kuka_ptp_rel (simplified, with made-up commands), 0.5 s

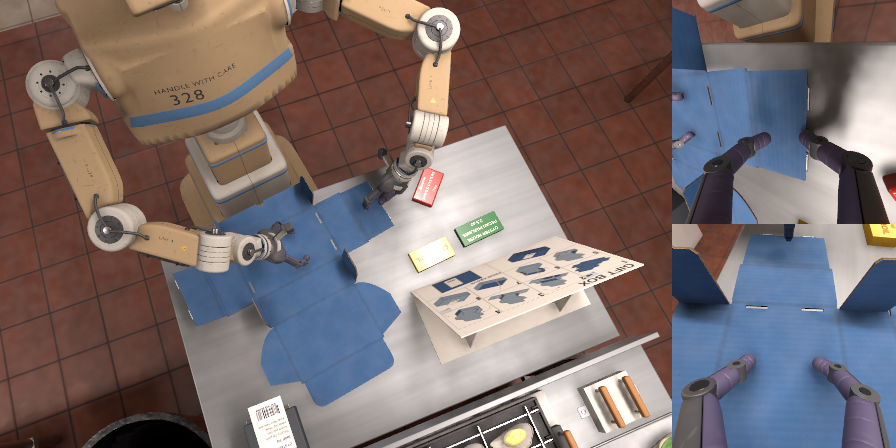R joints 66 11 -78 68 -58 -2 136, 422 20 838, 0 58 -81, 100 0 0, 65, tips 0 -41 146, 0 41 147. L joints 85 44 -106 85 -53 16 43, 422 252 846, 0 -41 -91, 0 91 -41, 32, tips 0 25 146, 0 -23 146. Torso joints 516. Base. Camera 777 -82 2081, -27 16 -95, 48 88 1

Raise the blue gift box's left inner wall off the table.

R: PTP_REL {A1 -0.06, A2 0.15, A3 0.04, A4 0.33, A5 0.02, A6 -0.13, A7 0.09}
R: GRIP(77.6)
R: SET_thumb({thumb_x 0.0, thumb_y -0.8, thumb_z -1.2})
L: PTP_REL {A1 3.64, A2 0.70, A3 2.06, A4 3.74, A5 -3.77, A6 0.44, A7 3.11}
L: GRIP(22.4)
L: SET_thumb({thumb_x 0.0, thumb_y -2.3, thumb_z -0.5})
